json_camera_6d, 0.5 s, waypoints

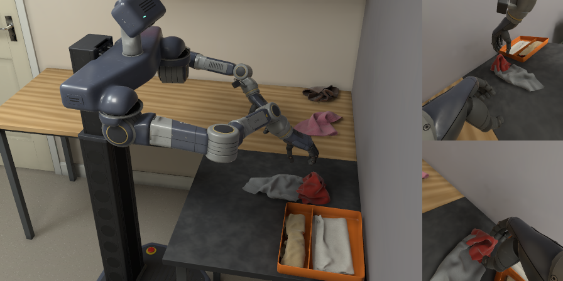R 321 66 1715, 9 81 57, 100 -6 -7, 47, tips 15 16 125, 21 78 125, 5 78 125, -13 78 121, -28 80 109. L 190 -48 1908, -13 96 25, -85 -24 47, 50, tips 15 -14 125, 21 -79 125, 4 -79 125, -13 -80 122, -28 -82 109. Base. Camera 1129, -1 -84 -54
{"right": {"position": [0.321, 0.066, 1.715], "rotation": [0.024, -0.578, 0.816, 0.996, -0.060, -0.073], "gripper": 0.047, "thumb": [0.015, 0.016, 0.125], "index": [0.021, 0.078, 0.125], "middle": [0.005, 0.078, 0.125], "ring": [-0.013, 0.078, 0.121], "little": [-0.028, 0.080, 0.109]}, "left": {"position": [0.190, -0.048, 1.908], "rotation": [-0.508, 0.149, -0.849, -0.851, -0.240, 0.467], "gripper": 0.050, "thumb": [0.015, -0.014, 0.125], "index": [0.021, -0.079, 0.125], "middle": [0.004, -0.079, 0.125], "ring": [-0.013, -0.080, 0.122], "little": [-0.028, -0.082, 0.109]}, "base": [0.000, 0.000, 0.000]}

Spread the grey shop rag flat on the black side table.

{"right": {"position": [0.313, 0.067, 1.717], "rotation": [0.038, -0.576, 0.816, 0.996, -0.045, -0.078], "gripper": 0.035, "thumb": [0.015, 0.025, 0.124], "index": [0.021, 0.070, 0.125], "middle": [0.004, 0.070, 0.125], "ring": [-0.013, 0.070, 0.121], "little": [-0.028, 0.071, 0.109]}, "left": {"position": [0.190, -0.047, 1.909], "rotation": [-0.508, 0.150, -0.848, -0.851, -0.240, 0.467], "gripper": 0.050, "thumb": [0.015, -0.014, 0.125], "index": [0.021, -0.079, 0.125], "middle": [0.004, -0.078, 0.125], "ring": [-0.012, -0.080, 0.122], "little": [-0.028, -0.082, 0.109]}, "base": [0.000, 0.000, 0.000]}
